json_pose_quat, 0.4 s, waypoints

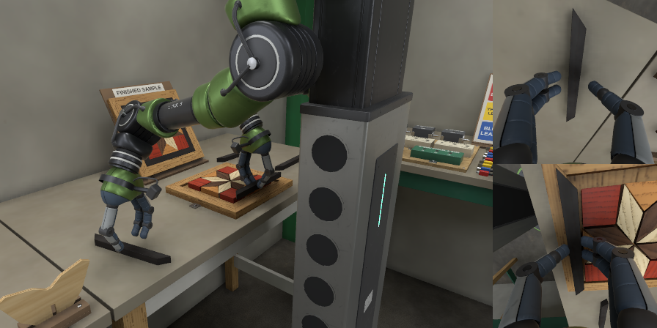R 180 -78 55, 0 0 -100, 100 -1 0, 15, tips 0 -16 145, 12 16 147, -12 16 147. L 229 293 42, 0 0 -100, -21 98 0, 41, tips 0 29 146, 12 -29 147, -12 -28 147. Base. Camera -352 642 426, 58 -74 -34, -79 -61 -1
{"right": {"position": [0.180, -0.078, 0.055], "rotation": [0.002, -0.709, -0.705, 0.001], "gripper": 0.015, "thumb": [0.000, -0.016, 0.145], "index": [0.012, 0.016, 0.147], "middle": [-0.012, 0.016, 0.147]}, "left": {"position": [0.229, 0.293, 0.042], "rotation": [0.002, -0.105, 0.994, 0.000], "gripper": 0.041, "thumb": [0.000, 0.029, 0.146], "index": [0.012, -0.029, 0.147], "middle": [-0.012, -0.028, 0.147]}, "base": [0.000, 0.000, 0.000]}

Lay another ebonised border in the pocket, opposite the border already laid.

{"right": {"position": [0.181, -0.079, 0.047], "rotation": [-0.002, -0.709, -0.705, 0.002], "gripper": 0.000, "thumb": [0.000, -0.008, 0.143], "index": [0.012, 0.008, 0.144], "middle": [-0.012, 0.008, 0.144]}, "left": {"position": [0.230, 0.292, 0.035], "rotation": [0.001, -0.110, 0.994, 0.000], "gripper": 0.031, "thumb": [0.000, 0.025, 0.146], "index": [0.012, -0.024, 0.147], "middle": [-0.012, -0.025, 0.147]}}
